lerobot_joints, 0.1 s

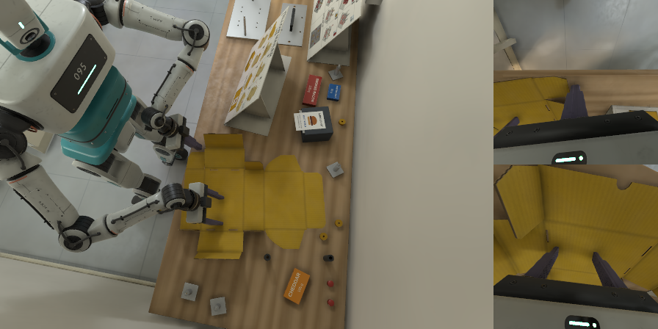R joints 36 33 -47 95 38 -77 24, 549 -177 798, 39 12 -91, -31 95 0, 86. L joints 73 13 -109 112 47 -88 125, 376 40 796, 36 12 -93, -31 95 0, 0. Torso joints 388. Base. Camera 738 -308 1815, -14 31 -94, 95 31 -4
{"right_j1.pos": 35.9, "right_j2.pos": 32.8, "right_j3.pos": -46.6, "right_j4.pos": 95.2, "right_j5.pos": 37.7, "right_j6.pos": -76.5, "right_j7.pos": 24.3, "right_grip.pos": 67, "left_j1.pos": 72.9, "left_j2.pos": 13.0, "left_j3.pos": -109.4, "left_j4.pos": 111.7, "left_j5.pos": 46.7, "left_j6.pos": -88.4, "left_j7.pos": 125.1, "left_grip.pos": 0, "t1.pos": 388.3, "forward.pos": 0.0, "left.pos": 0.0, "turn_left.pos": 0.0}

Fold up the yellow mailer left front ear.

{"right_j1.pos": 35.5, "right_j2.pos": 32.2, "right_j3.pos": -47.3, "right_j4.pos": 93.3, "right_j5.pos": 37.5, "right_j6.pos": -75.5, "right_j7.pos": 23.6, "right_grip.pos": 67, "left_j1.pos": 72.6, "left_j2.pos": 11.6, "left_j3.pos": -108.7, "left_j4.pos": 109.7, "left_j5.pos": 47.3, "left_j6.pos": -87.9, "left_j7.pos": 124.3, "left_grip.pos": 0, "t1.pos": 387.3, "forward.pos": 0.0, "left.pos": 0.0, "turn_left.pos": 0.0}
